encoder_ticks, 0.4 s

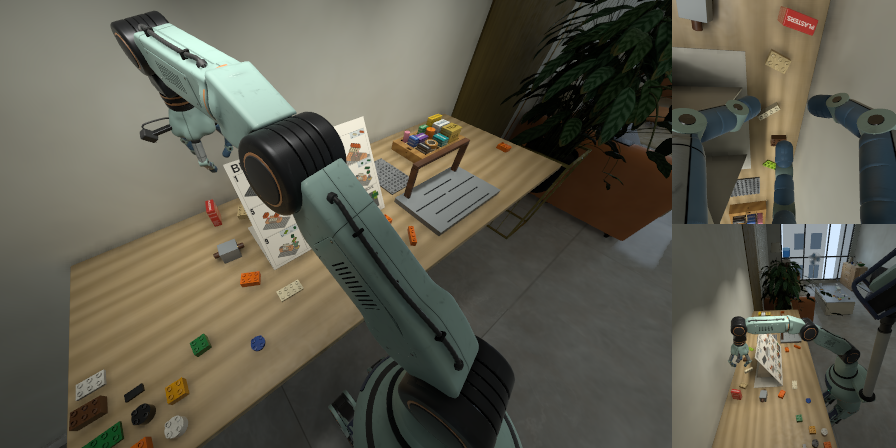R joints -12 40 37 -8 88 36, 644 102 1184, 17 -8 -98, 89 -41 19, 47, tips 0 -31 146, 28 16 147, -27 16 146. Torso joints 281. Base. Head -36 49. Camera 35 163 1529, 53 -39 -75, -59 -80 0
1912,2498,2467,1956,3047,2462,47,0,-31,146,28,16,147,-27,16,146,281,0,0,2048,1633,2602

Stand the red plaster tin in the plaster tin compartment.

1872,2554,2518,1953,2907,2387,47,0,-31,146,28,16,147,-27,16,146,281,0,0,2048,1634,2602
